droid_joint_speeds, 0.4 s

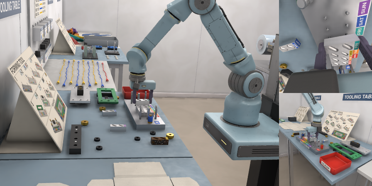R joints -12 34 -27 115 14 43 46, 511 -68 62, 0 0 -100, -100 -2 0, 57. Torso joints 510. Base. Camera 748 1255 480, -18 -94 -27, -98 17 7

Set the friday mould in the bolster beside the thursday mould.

[0.02, 0.05, 0.03, 0.01, 0.06, -0.07, -0.01, 0.34, 0.000, 0.000, 0.000, 0.000]
